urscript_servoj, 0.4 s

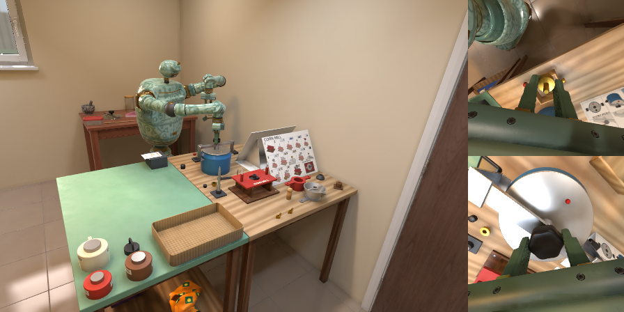R joints 99 19 -78 45 -140 120 143, 658 -218 206, 1 0 -100, -37 93 0, 48. L joints 122 33 -88 116 152 -116 54, 392 107 312, 0 0 -100, 93 36 0, 24. Torso joints 281. Base. Camera 1428 -1620 782, -38 84 -39, 90 44 6
servoj([1.7243, 0.3287, -1.3570, 0.7879, -2.4510, 2.0981, 2.4972]) # right
rq_move(143) # right
servoj([2.1341, 0.5841, -1.5327, 2.0317, 2.6505, -2.0237, 0.9405]) # left
rq_move(200) # left
set_torso([0.281])
set_base([0.000, 0.000, 0.0000])

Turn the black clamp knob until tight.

servoj([1.6866, 0.3174, -1.2586, 0.7758, -2.5652, 2.1522, 2.8288]) # right
rq_move(166) # right
servoj([2.1283, 0.5837, -1.5338, 2.0326, 2.6448, -2.0213, 0.9397]) # left
rq_move(254) # left
set_torso([0.283])
set_base([0.000, 0.000, -0.0001])
